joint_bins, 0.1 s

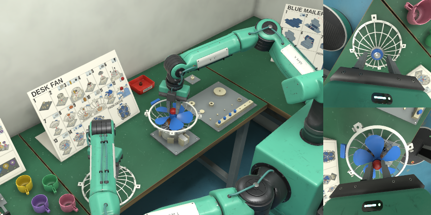R joints 115 8 -108 84 -64 79 132, 585 49 144, 0 1 -100, -89 -45 0, 24. L joints 90 67 -85 104 91 -95 -25, 556 407 80, 0 -1 -100, 88 47 0, 58. Torso joints 495. Base. Camera -219 899 1168, 54 -53 -65, -69 -72 1

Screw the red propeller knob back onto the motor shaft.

128 128 127 128 129 128 135 0 128 128 128 128 128 128 128 134 128 128 128 128
